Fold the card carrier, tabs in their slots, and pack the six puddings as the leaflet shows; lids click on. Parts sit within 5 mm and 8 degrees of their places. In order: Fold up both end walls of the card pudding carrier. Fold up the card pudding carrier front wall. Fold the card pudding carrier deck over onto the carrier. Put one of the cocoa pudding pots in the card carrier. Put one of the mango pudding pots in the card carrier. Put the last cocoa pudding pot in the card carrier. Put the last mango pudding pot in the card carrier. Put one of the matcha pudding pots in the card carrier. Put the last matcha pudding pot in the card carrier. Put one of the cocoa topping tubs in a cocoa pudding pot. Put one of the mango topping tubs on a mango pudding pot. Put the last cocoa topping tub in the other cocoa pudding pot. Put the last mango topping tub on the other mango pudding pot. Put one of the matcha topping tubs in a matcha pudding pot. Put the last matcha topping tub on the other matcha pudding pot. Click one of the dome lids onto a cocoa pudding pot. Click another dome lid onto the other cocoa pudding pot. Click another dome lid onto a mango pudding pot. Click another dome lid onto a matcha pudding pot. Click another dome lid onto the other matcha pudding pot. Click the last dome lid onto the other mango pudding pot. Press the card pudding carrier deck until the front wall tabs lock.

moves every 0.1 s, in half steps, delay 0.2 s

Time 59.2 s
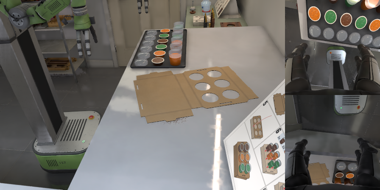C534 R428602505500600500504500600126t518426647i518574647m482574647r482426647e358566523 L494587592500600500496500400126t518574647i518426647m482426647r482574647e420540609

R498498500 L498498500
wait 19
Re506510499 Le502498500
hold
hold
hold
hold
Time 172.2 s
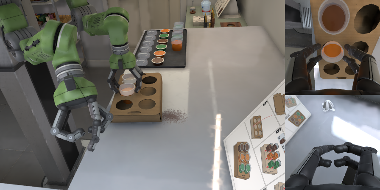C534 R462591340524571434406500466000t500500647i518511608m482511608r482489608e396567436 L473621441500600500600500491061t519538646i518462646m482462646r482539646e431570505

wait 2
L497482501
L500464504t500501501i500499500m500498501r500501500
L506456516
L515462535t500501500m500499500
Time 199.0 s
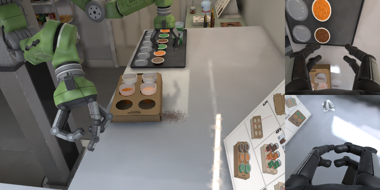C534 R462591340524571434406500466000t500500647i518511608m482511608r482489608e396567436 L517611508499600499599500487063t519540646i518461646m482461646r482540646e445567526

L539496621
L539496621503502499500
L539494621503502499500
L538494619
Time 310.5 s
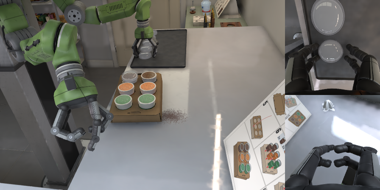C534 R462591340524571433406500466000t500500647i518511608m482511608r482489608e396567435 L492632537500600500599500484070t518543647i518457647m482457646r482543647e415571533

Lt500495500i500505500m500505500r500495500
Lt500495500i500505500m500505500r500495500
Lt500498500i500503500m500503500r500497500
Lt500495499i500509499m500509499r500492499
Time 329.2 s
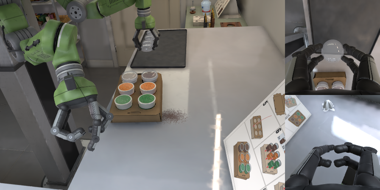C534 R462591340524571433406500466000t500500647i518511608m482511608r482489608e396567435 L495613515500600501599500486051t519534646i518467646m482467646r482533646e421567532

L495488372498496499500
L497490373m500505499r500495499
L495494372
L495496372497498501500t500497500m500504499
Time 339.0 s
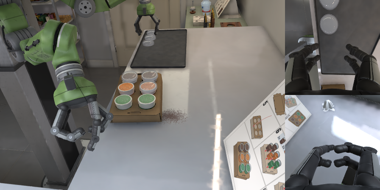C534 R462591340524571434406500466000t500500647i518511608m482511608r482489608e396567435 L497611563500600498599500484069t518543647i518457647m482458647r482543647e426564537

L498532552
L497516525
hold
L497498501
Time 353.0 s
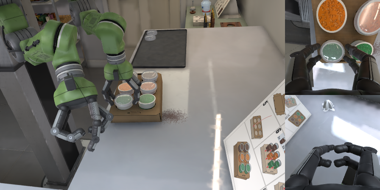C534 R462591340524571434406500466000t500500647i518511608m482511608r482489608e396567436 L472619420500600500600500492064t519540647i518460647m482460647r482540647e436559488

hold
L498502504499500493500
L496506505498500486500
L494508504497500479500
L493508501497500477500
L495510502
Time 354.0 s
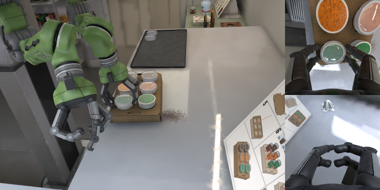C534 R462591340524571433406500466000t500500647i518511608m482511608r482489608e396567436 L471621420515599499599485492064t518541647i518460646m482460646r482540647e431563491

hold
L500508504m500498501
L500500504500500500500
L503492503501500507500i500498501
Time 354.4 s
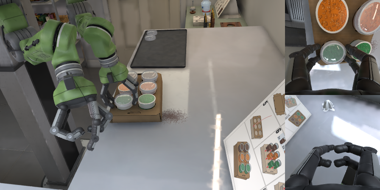C534 R462591340524571433406500466000t500500647i518511608m482511608r482489608e396567435 L471621420515599499599485491064t518541647i518460646m482460646r482540647e431563491

L503486503500500513500i500498501m500498501
L501486503499500511500i500500501
Li500501500m500501500
hold
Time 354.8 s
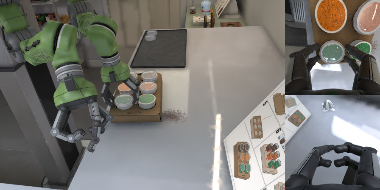C534 R462592339524571434406500466000t500500647i518511608m482511608r482489608e396567435 L472620420509600499599491491066t518541647i518459647m482459647r482540647e433562490

hold
L499482502
L500464504500498500500
L504450520499490502500
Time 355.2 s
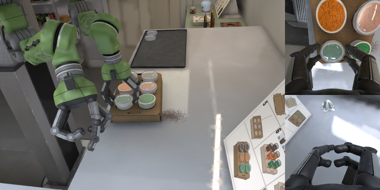C534 R462591340524571433406500466000t500500647i518511608m482511608r482489608e396567436 L472619420508600499599492491065t518541647i518460647m482459647r482540647e434561490

L510450540499478502500t500502500i500497500m500498500r500503500
L522466567502464501500
L529486590502452501500t500502500
L533498601501444503500
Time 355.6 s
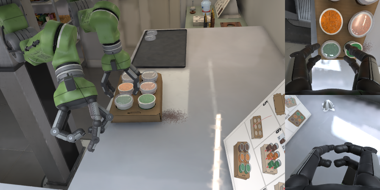C534 R462592339524571434406500466000t500500647i518511608m482511608r482489608e396567436 L473610424507600499600493499065t518541647i518459647m482459647r482541647e434561492

L534502604499444502500m500499500
L535502602500444500500
L535502602502444501500
L534500604501442503500
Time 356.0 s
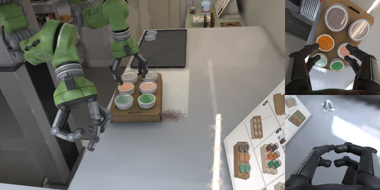C534 R462591340524571434406500466000t500500647i518511608m482511608r482489608e396567436 L479608440506600501595494530069t518543647i518457647m482458647r482543647e433565504

L534500604501444503500
L531502605502444501500
L529502604502444501500
L527500605502442501500
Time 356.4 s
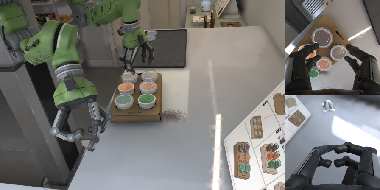C534 R462591339524571434406500466000t500500647i518511608m482511608r482489608e396567436 L487608463504600502573496568069t518543647i518457647m482457647r482543647e432568515

L525500604499444502500
L522500605499444502500
L521502604502444501500
L516502604502444501500
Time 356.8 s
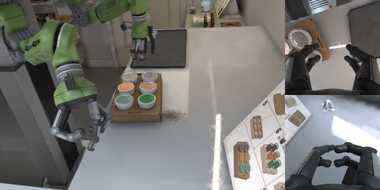C534 R462591340524571434406500466000t500500647i518511608m482511608r482489608e396567436 L493608484502600503541497591069t518543647i518457647m482457647r482543647e429570523

L513500605500444500500
L511500606500444500500
L509500605501444498500
L506500606503444499500
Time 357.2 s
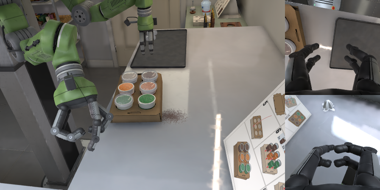C534 R462591340524571434406500466000t500500647i518511608m482511608r482489608e396567436 L496609506500600502502498600069t518543647i518457647m482457647r482543647e427571528

L504500605502444501500
L502500606500444500500
L500500606501444498500
L499500607501444498500
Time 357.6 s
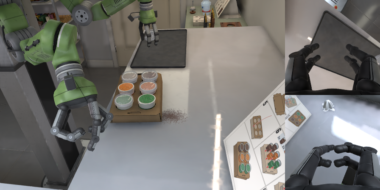C534 R462591340524571434406500466000t500500647i518511608m482511608r482489608e396567436 L498609527500600502462498593069t518543647i518457647m482457647r482543647e426571532

L497500607500446500500
L497500607500446500500
L495500608500444500500
L497498607501444498500
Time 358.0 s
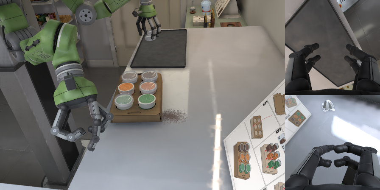C534 R462591340524571434406500466000t500500647i518511608m482511608r482489608e396567436 L498609549500600500429500571069t518543647i518457647m482457647r482543647e427572536

L497500607503446499500
L499508603502448501500
L500518601500454500500
L505532599501472498500
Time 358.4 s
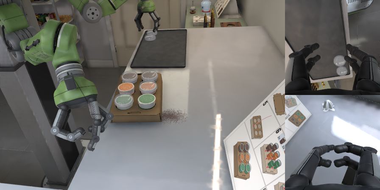C534 R462591340524571434406500466000t500500647i518511608m482511608r482489608e396567436 L498609571500600500407500538069t518543647i518457647m482457647r482543647e432572541

L508544594503490499500
L507540571
L506528545
L502514521
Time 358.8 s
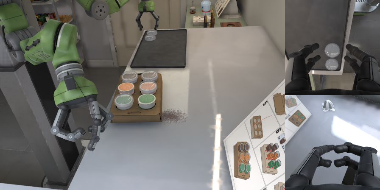C534 R462591340524571434406500466000t500500647i518511608m482511608r482489608e396567436 L499615592500600499401500516070t518543647i518457647m482457647r482543647e437572550

L500502504
hold
hold
hold
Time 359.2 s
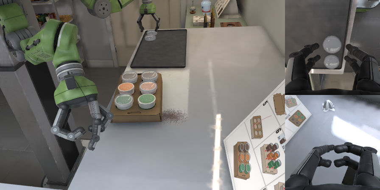C534 R462591340524571433406500466000t500500647i518511608m482511608r482489608e396567436 L500620598500600500401500517070t518543647i518457647m482457647r482543647e439571553

hold
hold
L497500497
hold
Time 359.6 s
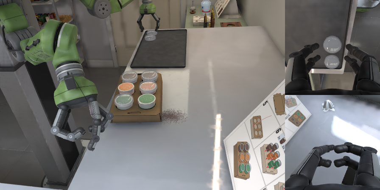C534 R462591340524571433406500466000t500500647i518511608m482511608r482489608e396567436 L500619598500600500401500517070t518543647i518457647m482457647r482543647e439571553

hold
hold
L498512499
L500528500
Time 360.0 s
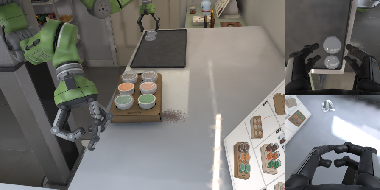C534 R462591340524571433406500466000t500500647i518511608m482511608r482489608e396567436 L500619598500600500401500517070t518543647i518457647m482457647r482543647e439571552

L500540500
L503544499
L507536499
L511524496
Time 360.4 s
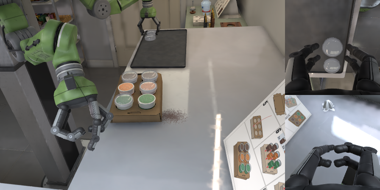C534 R462591340524571433406500466000t500500647i518511608m482511608r482489608e396567436 L500626598500600500401500517070t518543647i518457647m482457647r482543647e439572552

L510514498
L505510498
L503506499
hold
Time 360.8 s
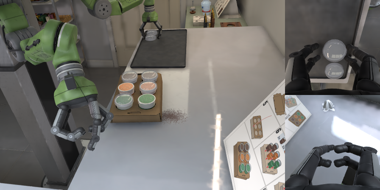C534 R462591340524571433406500466000t500500647i518511608m482511608r482489608e396567436 L502631598500600500401500517070t518543647i518457647m482457647r482543647e440572552

L498498499
Lt500497500i500503500m500503500r500497500
Lt500495500i500505500m500505500r500495500
hold
Lt500495500i500505500m500505500r500495500
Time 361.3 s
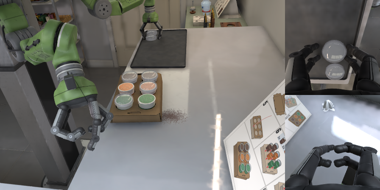C534 R462591340524571433406500466000t500500647i518511608m482511608r482489608e396567436 L503632597500600500401500517069t518543647i518457647m482457647r482543647e440572552

Lt500495500i500505500m500505500r500495500
Li500505500m500505500r500495500
Lt500496499i500506499m500506499r500494499
Lt500492498i500512498m500513498r500488498
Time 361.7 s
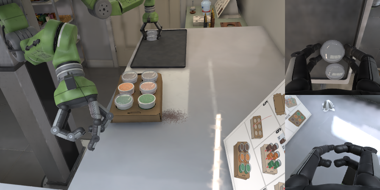C534 R462591340524571433406500466000t500500647i518511608m482511608r482489608e396567436 L503632597500600500401500517057t518536647i518463647m482463647r482537647e440572552

Lt500488497i500517496m500518496r500483496
Lt500489498r500484497
hold
L498500499t500491499i500512498m500514498r500486498
Lt500494499i500509499m500510499r500489499
L498500499t500497499i500505499m500506499r500493499
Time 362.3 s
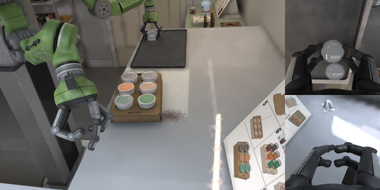C534 R462591340524571433406500466000t500500647i518511608m482511608r482489608e396567436 L503632597500600500401500517049t519533646i518468646m482468646r482533646e440572552

L498500499t500499500i500503500m500503500r500496500
L498502499t499500500i500501500m500501500r500498500
L497504501t500501500i500499500m500500499r500500499
Li500499500m500499500r500501500
hold
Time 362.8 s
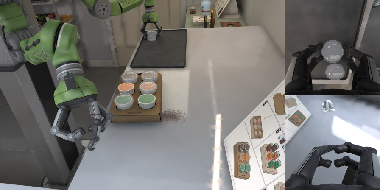C534 R462591340524571433406500466000t500500647i518511608m482511608r482489608e396567436 L503632597500600500401500517050t518533646i518467646m482467646r482533646e440572552

L498500499t500496500i500504500m500506500r500495500
L498498499t500492498i500510498m500512498r500489498
L498490499t500490498i500513497m500515497r500486497
L497478501t500492499i500511498m500512498r500488498
L497468501t500495500i500508499m500509499r500491499
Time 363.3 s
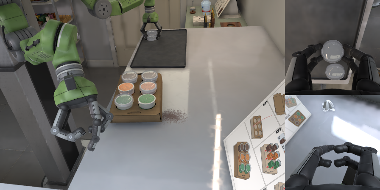C534 R462591340524571433406500466000t500500647i518511608m482511608r482489608e396567435 L503632597500600500401500517050t519533646i518467646m482467646r482533646e440572552

L496464498t500497499i500505499m500506499r500494499
L496476498t500499500i500502500m500503500r500497500
Lt500501500i500500501m500501500r500499500
L500498500i500499500m500499500r501500500
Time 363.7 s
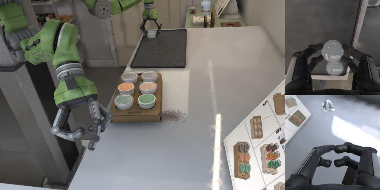C534 R462591340524571433406500466000t500500647i518511608m482511608r482489608e396567436 L502627597500600500401500517048t519532646i518468646m482468646r482533646e440572552

Li500499500
L498496499t500499500i500502500m500502500r500498500
L497480497t500497499i500506499m500506499r500494499
L498462490500502500500t500495499i500508499m500509499r500492499
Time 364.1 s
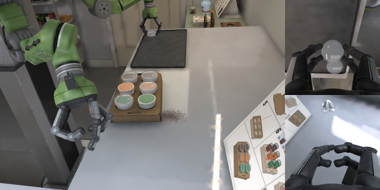C534 R462591340524571433406500466000t500500647i518511608m482511608r482489608e396567436 L503625598500600500401500517051t519534646i518466646m482466646r482534646e440571553

L496456461500516500500
L491462423500532500500i500506499m500507499r500493499
L491474390500546500500t499497500i500504499m500505499r500494499
L491486371499552502500t499498499i500503499m500503499r500496499
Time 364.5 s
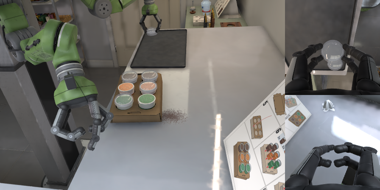C534 R462591340524571433406500466000t500500647i518511608m482511608r482489608e396567436 L502619594500600500402500521050t519533646i518467646m482467646r482533646e440571551

L490492363499554502500t500499500i500502500r500497500
L489492365499556502500t500499500i500501500m500502500r500498500
L489494365497556501500t500498500i500503500m500504500r500496500
L491494366497556501500t500496499i500505499m500505499r500494499
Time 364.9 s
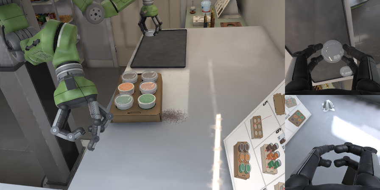C534 R462591340524571433406500466000t500500647i518511608m482511608r482489608e396567436 L501616570500600501415500553050t518533646i518467646m482467646r482533646e432574541

L489492365498556499500m500506499
L489492365498556499500
L489492365497556501500t500498500i500504500m500505499r500495499
L489494365497556501500i500503500m500504499r500496499
